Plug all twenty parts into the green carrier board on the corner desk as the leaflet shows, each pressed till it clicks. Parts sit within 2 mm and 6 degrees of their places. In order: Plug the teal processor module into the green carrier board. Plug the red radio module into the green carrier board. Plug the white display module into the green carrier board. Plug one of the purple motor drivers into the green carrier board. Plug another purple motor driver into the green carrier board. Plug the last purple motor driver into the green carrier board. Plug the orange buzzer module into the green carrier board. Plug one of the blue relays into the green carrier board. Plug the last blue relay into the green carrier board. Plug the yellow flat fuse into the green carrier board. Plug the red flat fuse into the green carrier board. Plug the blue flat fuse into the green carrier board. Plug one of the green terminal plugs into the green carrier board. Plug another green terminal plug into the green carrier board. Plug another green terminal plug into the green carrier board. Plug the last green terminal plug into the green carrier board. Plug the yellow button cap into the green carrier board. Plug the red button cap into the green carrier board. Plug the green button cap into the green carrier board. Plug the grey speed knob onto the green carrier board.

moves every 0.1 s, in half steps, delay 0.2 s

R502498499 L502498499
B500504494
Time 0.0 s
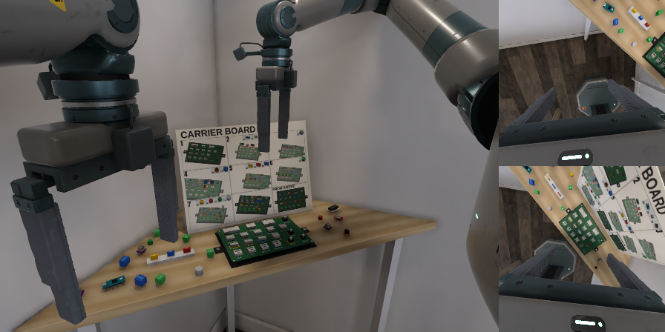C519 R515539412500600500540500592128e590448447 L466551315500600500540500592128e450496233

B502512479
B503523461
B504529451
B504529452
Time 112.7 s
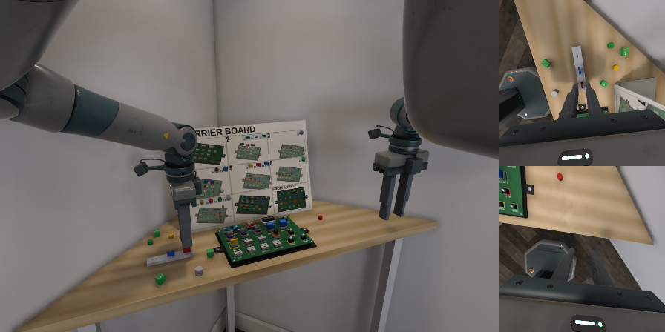C519 R593587410500600500593500536040e675514388 L460600400500600500466500594019e420495334

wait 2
L502502499
L502514499
L502526499
L502530499
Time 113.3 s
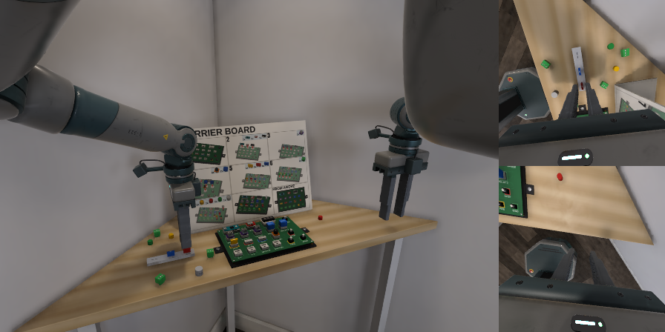C519 R593587410500600500593500536040e675514388 L460601399500600500465500594019e420496334

L500526500
L499516498
L500508497
hold
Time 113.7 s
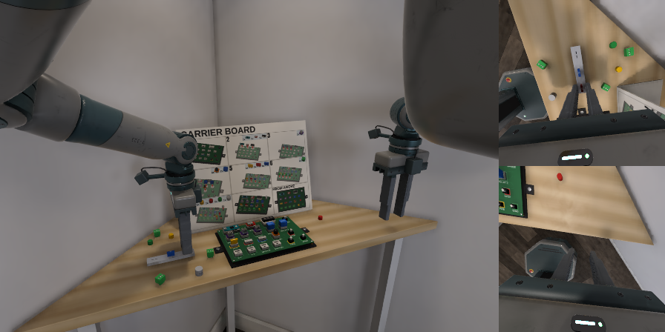C519 R593587410500600500593500536040e675514388 L460605400500600500466500594019e421498334

L500498497500500500482
hold
hold
hold
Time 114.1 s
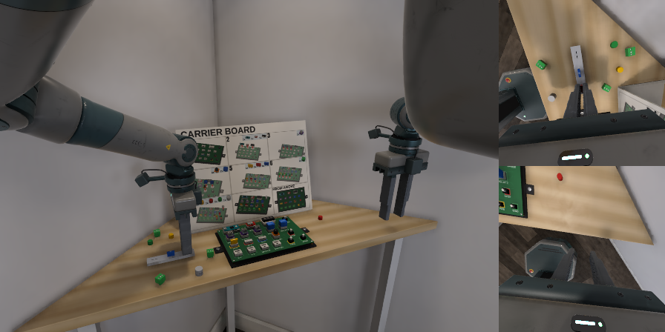C519 R593587410500600500593500536040e675514388 L460606400500600500466500594005e422499334

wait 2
L502482499
L504464499
L520438503
L541426504
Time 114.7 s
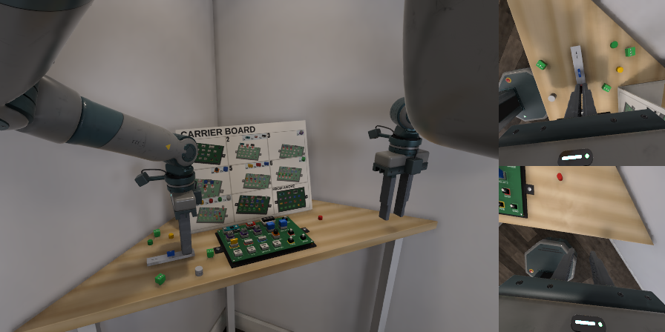C519 R593587410500600500593500536040e675514388 L460606400500600500466500594005e422499334

L572436513
L600458517499498498500
L624482522
L636494525498498501500e575516576
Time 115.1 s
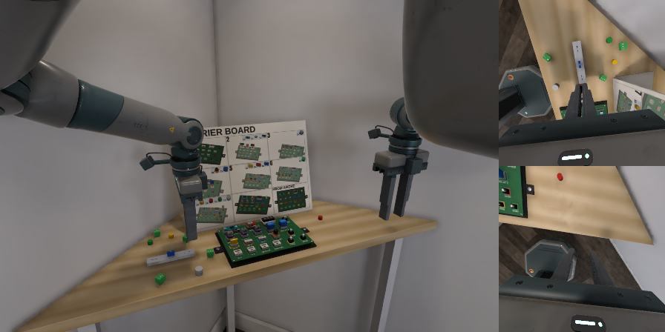C519 R593587410500600500593500536040e675514388 L465595401500600501465499594005e421494336

L631508521
L616518518
L587526512
L559526508502500499500
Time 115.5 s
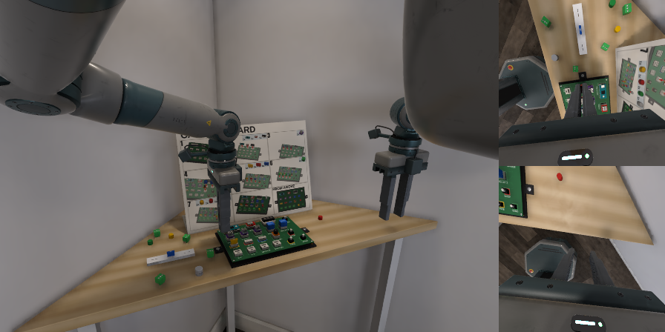C519 R593588411500600500593500536040e675514388 L487593405499600500465500594005e432496348

L528516504
L512508499
hold
hold
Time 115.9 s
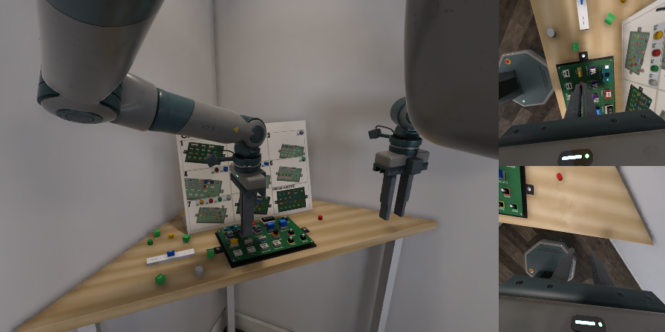C519 R593587411500600500593500536040e675514388 L499598407499600499464500593005e440501353

hold
L499506498
L499514498
L499518498
L499518496
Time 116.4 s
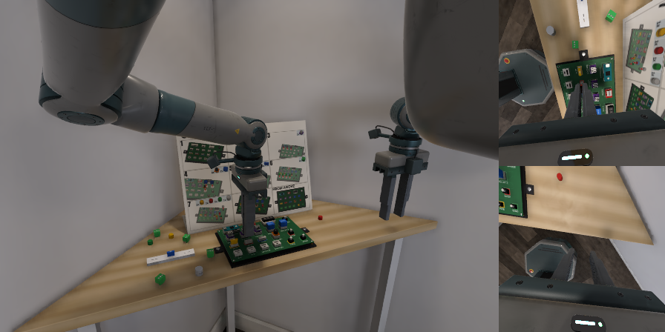C519 R593587411500600500593500536040e675514388 L499598407500600500464500593005e441501353

L495514494
L492510493
L494508492
L498508494
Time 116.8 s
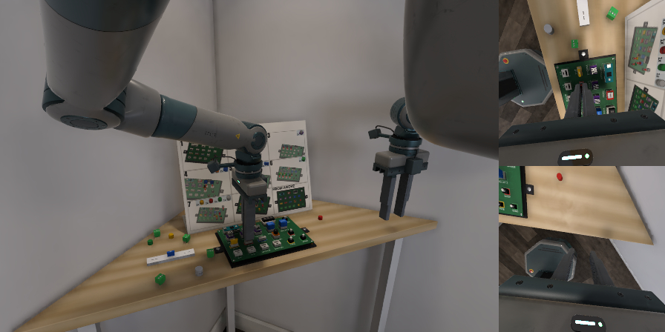C519 R593587411500600500593500536040e675514388 L499601407500600500464500593005e441503353

L502510496
L508510497
L505512496
L501514494
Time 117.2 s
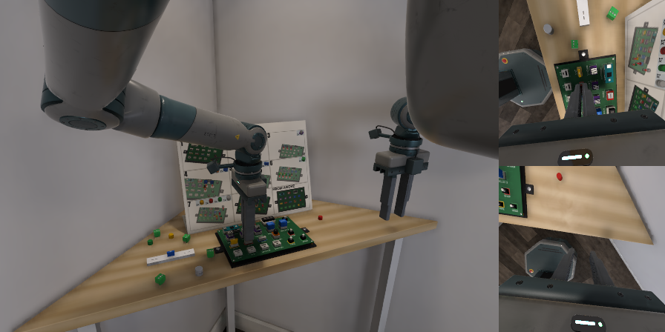C519 R593587410500600500593500536040e675514388 L499601407500600500464500593005e441503353

hold
L500512493
hold
hold
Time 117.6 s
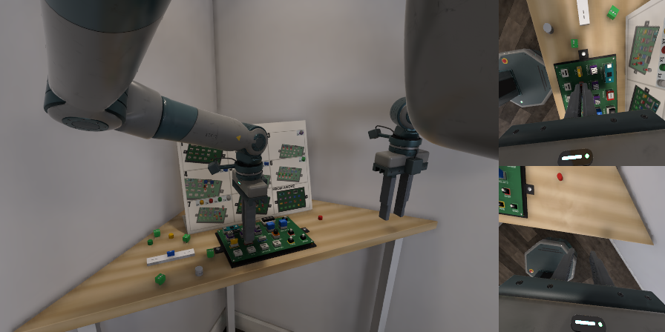C519 R593587410500600500593500536040e675514388 L499602407499600500464500593005e442503353

hold
L499500496
L499496496500500500510
L499496496499500498509
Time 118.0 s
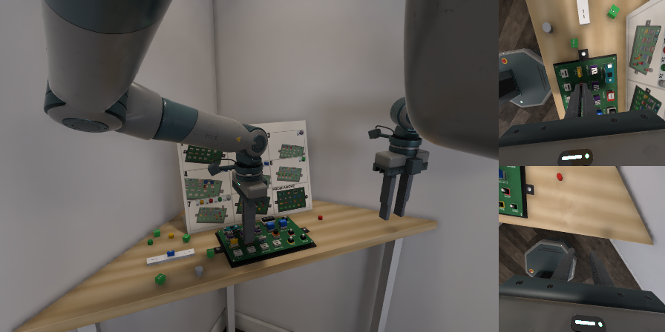C519 R593587411500600500593500536040e675514388 L499603407499600500464499593005e442504353

L498492497
L493480498
L484466495
L460458490
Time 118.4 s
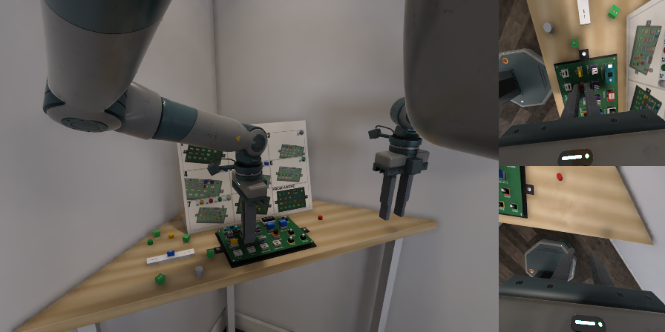C519 R593587411500600500593500536040e675514388 L499602407500600500464500593014e442503353

L434462482
L396474475
L369488469500500500505
L345494464
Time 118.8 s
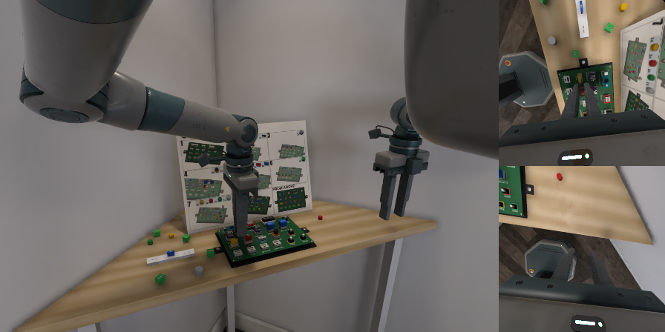C519 R593587411500600500593500536040e675514388 L492596406500600500464500593014e436500350

L338500462500502500500
L351508465e435476427
L372518469e453486441
L406524478e472496459
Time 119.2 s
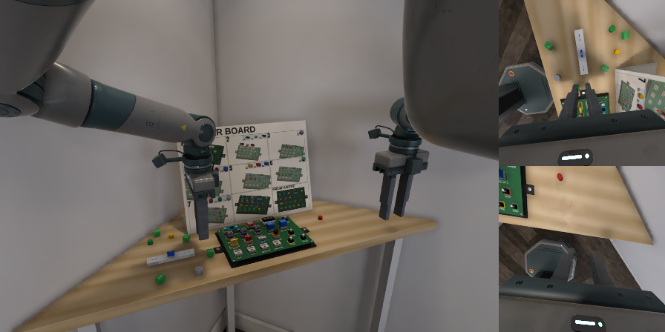C519 R593587410500600500593500536040e675514388 L467595400500600500465500594019e423495338

L438526484e486504475
L466518491
hold
hold
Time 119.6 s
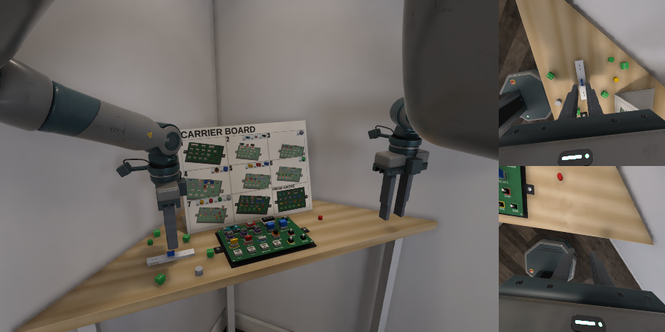C519 R593587410500600500593500536040e675514388 L451599396500600500465500594019e416494329

hold
L500500497
L500504497
L500514497
L502526499500502500500
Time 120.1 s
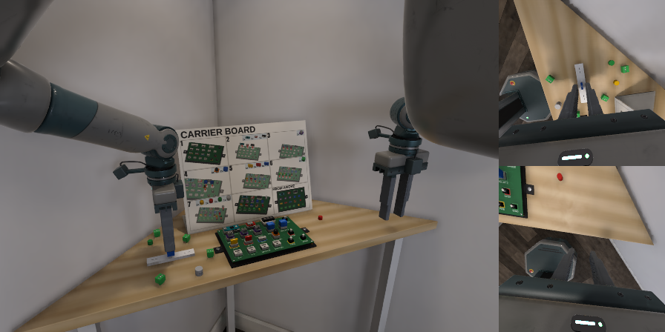C519 R593587410500600500593500536040e675514388 L450600396500600500465500594019e416494328

L502530499
L502526499
L502516499
hold
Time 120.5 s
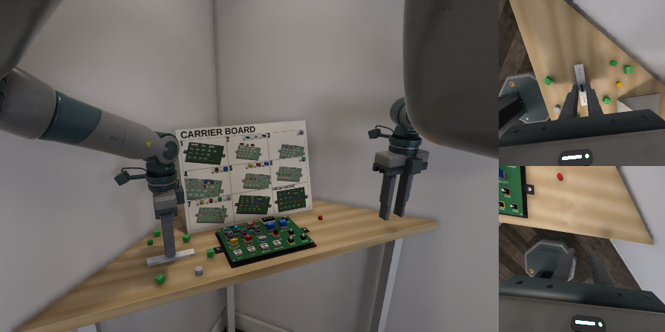C519 R593587410500600500593500536040e675514388 L450604396500600500466500594019e417496329

hold
L500498497500500500482
hold
hold
